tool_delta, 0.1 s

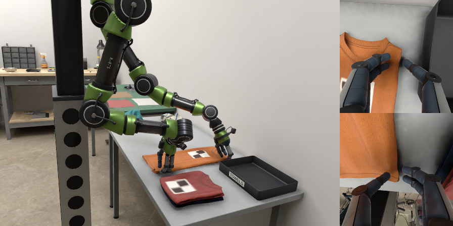R -9 542 1039, -22 97 7, 43 15 -89, 25, tips 0 -22 145, 12 21 147, -12 21 147. L 308 539 1191, 31 93 22, 41 8 -91, 26, tips 0 22 145, 12 -21 146, -12 -21 146. Base. Camera 1372, 1 27 96, 100 -5 0

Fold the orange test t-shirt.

R499500486497501500501t500500500i500500501 L501500485498500499501t500500500i500500500m500500500 B500500500
